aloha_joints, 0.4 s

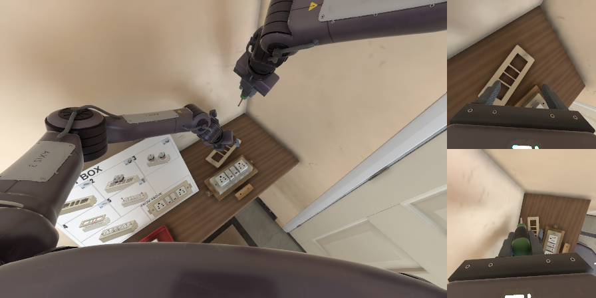R joints 126 13 -133 91 -41 10 -155, 621 -36 368, 43 14 -89, -47 -80 -36, 29. L joints 69 20 -103 67 -37 -13 -48, 599 25 85, 34 -28 -90, -4 -96 29, 88. Torso joints 926. Base. Head 4 57. Camera 129 5 774, 55 4 -84, 7 -100 0
[1.198, 0.346, -1.791, 1.172, -0.642, -0.230, -0.838, 0.80, 2.194, 0.220, -2.313, 1.592, -0.720, 0.175, -2.703, 0.26, 0.926, 0.000, 0.000, 0.000, 0.070, 0.987]

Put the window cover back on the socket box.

[1.292, 0.330, -1.984, 1.177, -0.512, -0.202, -1.272, 0.80, 2.195, 0.220, -2.313, 1.594, -0.720, 0.174, -2.702, 0.00, 0.927, 0.000, 0.000, 0.000, 0.069, 0.987]
